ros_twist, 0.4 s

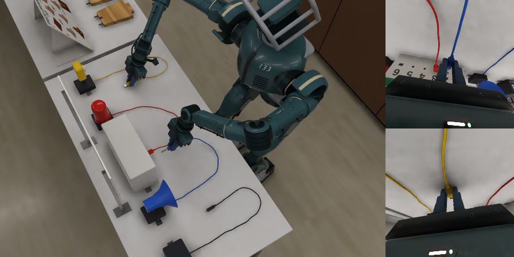R 472 -400 16, 42 -3 -91, 5 100 -1, 15. L 513 13 85, 42 -4 -91, 10 99 0, 13. Base. Camera 861 633 1557, -28 -38 -88, -82 58 1

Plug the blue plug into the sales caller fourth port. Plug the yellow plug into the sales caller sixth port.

right_twist: {linear: {x: 0.000, y: 0.000, z: 0.000}, angular: {x: 0.00, y: 0.00, z: 0.00}}
right_gripper: {position: 0.000}
left_twist: {linear: {x: 0.036, y: -0.174, z: -0.007}, angular: {x: 0.01, y: 0.01, z: 0.03}}
left_gripper: {position: 0.000}
cmd_vel: {linear: {x: 0.000, y: 0.000}, angular: {z: 0.000}}
